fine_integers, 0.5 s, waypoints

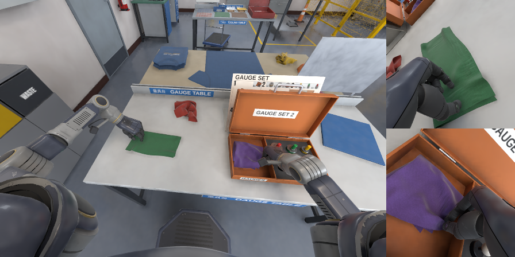R 394 -293 21, 0 0 -100, 100 -3 0, 0, tips 15 40 125, 17 51 125, 7 44 71, -10 40 63, -21 39 57. L 469 331 16, 0 0 -100, 10 99 0, 14, tips 15 -26 124, 15 -67 126, 7 -43 74, -10 -40 66, -21 -39 59. Base. Head 5 52. Camera 106 6 607, 61 5 -79, 9 -100 0
39400,-29344,2140,22487,21889,-50,0,1464,4001,12525,1697,5075,12544,657,4380,7114,-967,4008,6282,-2078,3925,5659,46892,33127,1602,1581,31339,-5,1363,1516,-2642,12429,1550,-6663,12562,656,-4347,7419,-976,-4020,6579,-2148,-3898,5929,0,0,0,878,9081

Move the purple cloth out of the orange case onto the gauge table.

39386,-29449,1781,22504,21879,-104,48,1814,7362,11036,2274,2144,11014,659,4386,6525,-956,4093,5747,-2098,4033,5266,47542,39025,1253,1576,31367,52,1708,1531,-2324,12497,1439,-6648,12564,650,-4351,7434,-980,-4012,6581,-2126,-3899,5931,-5,14,-3,881,9077
